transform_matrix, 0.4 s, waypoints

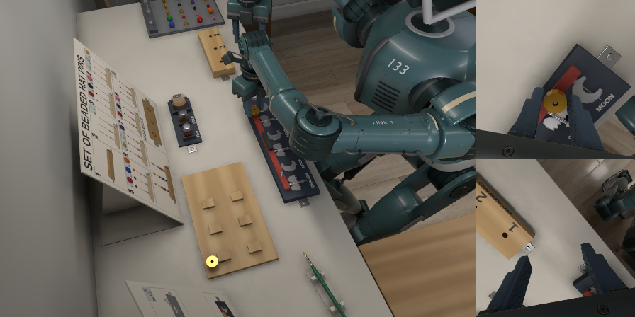R 347 -315 132, 1 0 -100, -89 46 -1, 60. L 387 -123 47, 0 -1 -100, -91 -42 0, 30. Base. Camera 612 661 843, -14 -61 -78, -97 25 -3
right matrix: -0.456 -0.890 0.006 0.347 -0.890 0.456 -0.001 -0.315 -0.002 -0.006 -1.000 0.132; gripper: 0.060
left matrix: 0.422 -0.907 0.001 0.387 -0.906 -0.422 -0.009 -0.123 0.009 0.003 -1.000 0.047; gripper: 0.030
base: 0.000 0.000 0.000

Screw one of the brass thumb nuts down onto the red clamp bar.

left matrix: 0.624 -0.781 0.012 0.387 -0.781 -0.624 -0.007 -0.123 0.013 -0.005 -1.000 0.047; gripper: 0.040
